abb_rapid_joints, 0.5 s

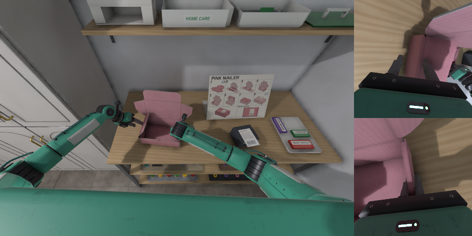R joints 35 12 -68 84 12 -78 70, 586 -2 22, 45 -3 -89, -9 -100 0, 9. L joints 28 46 -42 89 76 -59 19, 605 270 89, 24 -52 -82, -7 -85 52, 54. Torso joints 815. Base. Head 2 52. Camera 128 5 779, 61 2 -79, 4 -100 0
T_ROB_R: MoveAbsJ [35.4,12.1,-68.2,83.6,12.0,-77.7,69.7], vmax, fine, tool0;
T_ROB_R: g_MoveTo 9.4;
T_ROB_L: MoveAbsJ [27.7,45.6,-41.5,88.6,75.9,-59.0,18.9], vmax, fine, tool0;
T_ROB_L: g_MoveTo 53.7;
Set_torso [814.9];
Set_base [0.0,0.0,0.0];
Set_head [2.2,52.1];

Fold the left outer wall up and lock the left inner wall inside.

T_ROB_R: MoveAbsJ [34.9,12.0,-68.9,82.9,10.4,-76.5,70.6], vmax, fine, tool0;
T_ROB_R: g_MoveTo 8.5;
T_ROB_L: MoveAbsJ [27.5,45.5,-41.4,88.8,75.8,-58.5,19.0], vmax, fine, tool0;
T_ROB_L: g_MoveTo 53.9;
Set_base [0.0,0.1,0.0];
Set_head [2.3,52.0];
